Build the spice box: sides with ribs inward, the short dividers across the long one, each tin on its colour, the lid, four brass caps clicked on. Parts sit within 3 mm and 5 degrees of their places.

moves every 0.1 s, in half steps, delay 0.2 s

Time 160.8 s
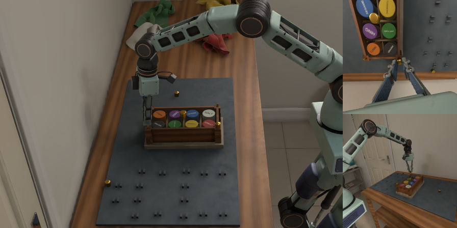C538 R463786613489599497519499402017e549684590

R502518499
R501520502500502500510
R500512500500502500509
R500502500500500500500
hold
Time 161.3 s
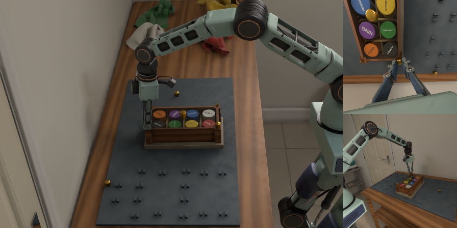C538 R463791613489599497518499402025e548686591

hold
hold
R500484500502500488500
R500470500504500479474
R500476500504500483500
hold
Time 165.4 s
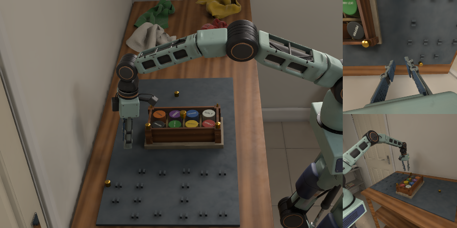C538 R445793588484599497518500402033e540699579

R446538423497500514500
R453534433496500512500
R462530446498500512500
R476522469499500507500
R488516486
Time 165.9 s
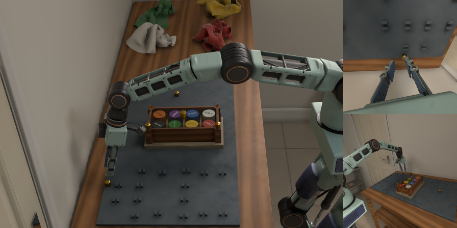C538 R431802569473596496518501402033e536712572

R497510497499500503500
R499504498
hold
hold
hold
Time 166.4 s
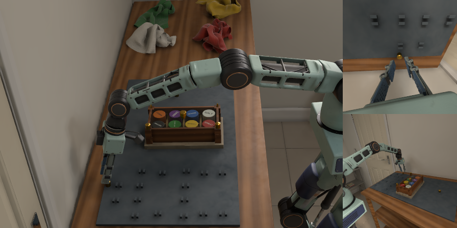C538 R430805566471596495518500402033e535714571

hold
R500512500
R502522499498498501500
R502528499
R502522499500500500500
R500516500
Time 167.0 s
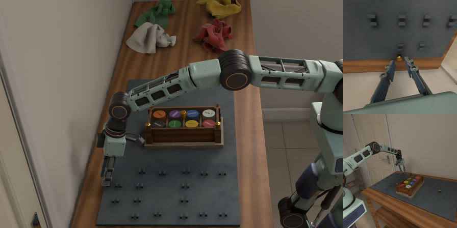C538 R430808566471595494519500402033e535715571

R500508500
hold
R500500500500500500476
hold
hold
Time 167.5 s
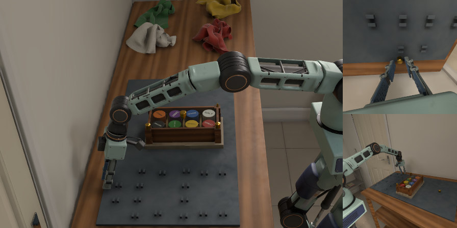C538 R430810566471596494519500402033e534716571

hold
hold
hold
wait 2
R501486502
R503470507
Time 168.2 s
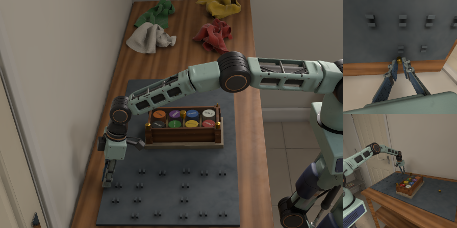C538 R430811566471596494519500402017e534716571

R513450527
R526444552
R535446574
R542458586
R546470594e527440539
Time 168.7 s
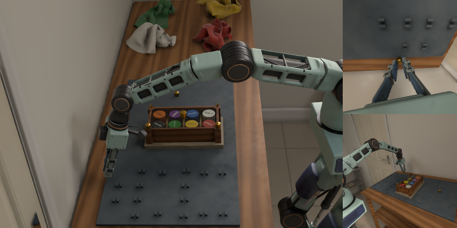C538 R434800574470595494519500402017e539702576

R547476597
R545478598
R546478600
R547480597
R547480597
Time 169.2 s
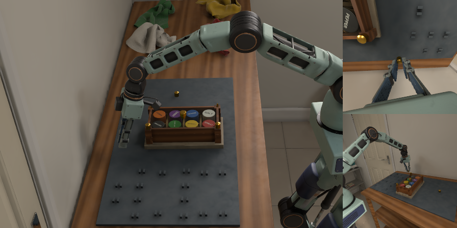C538 R446792600470595494519500402017e546688588

R545478598
R545478598
R545480598
R544480594
R538486580
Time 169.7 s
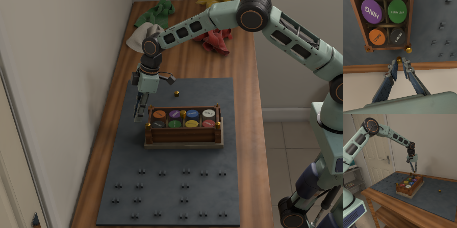C538 R458786626471595494519500402017e554681602

R530492561
R517502536
R508506518
hold
hold
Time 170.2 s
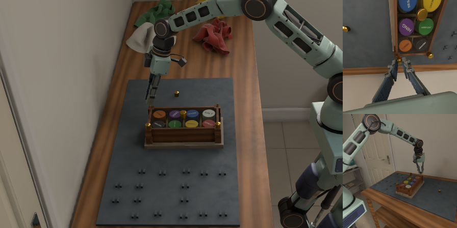C538 R466784643471595494519500402017e557680609

hold
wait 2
R496506502
R495512504
R495516504
R498516501
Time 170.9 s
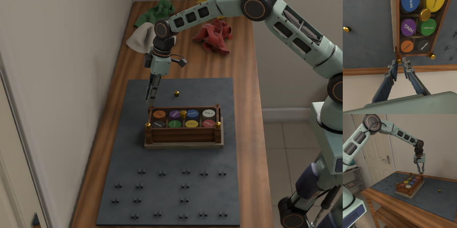C538 R466786644471596495519500402017e556681609

R500516500
R500518500500500500510
R500512500500500500509
hold
R500500500
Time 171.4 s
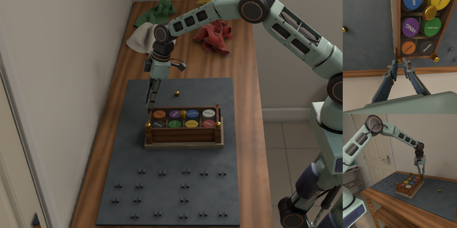C538 R465790644471596495519500402026e555683610

hold
hold
R500496500502500495500
R500490500504500488500
R500486500507500475500
R499482498509502470500
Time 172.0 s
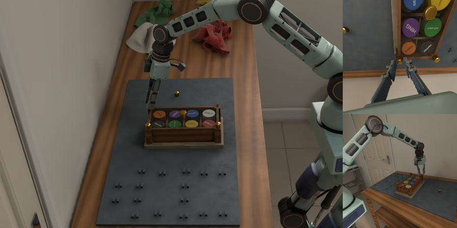C538 R465789644475597496519501402026e553684609

R499484498508502473500
R502486499505500481500
R503494501502500490500
R500498500
hold
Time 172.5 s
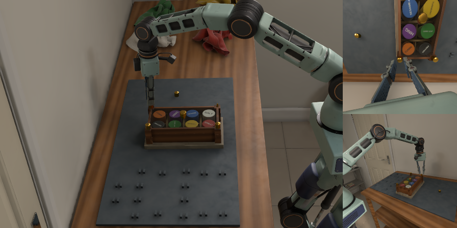C538 R466786644495600501518502402026e546693605

R500500500500500500474
hold
hold
hold
hold
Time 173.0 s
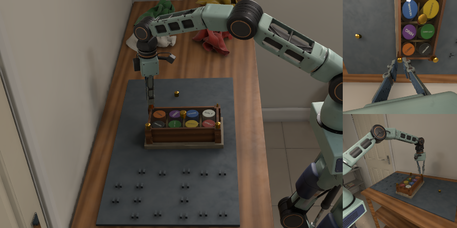C538 R466786644495600502518502402008e546693605

hold
hold
R498506501
R498514501
R500520500
R502520499
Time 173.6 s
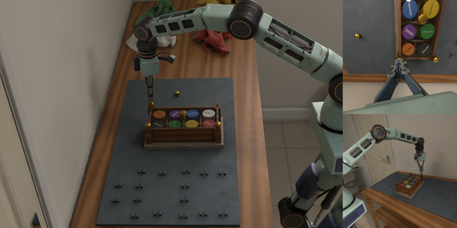C538 R466786644495600502518502402000e546694605

R500524500
R500530500
hold
R500530500
hold
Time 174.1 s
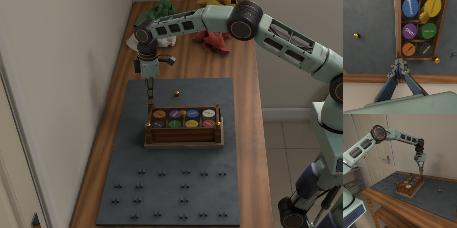C538 R466788644494600502518503402000e545694605

hold
R499536503
R499544503
R499550503
R499556503
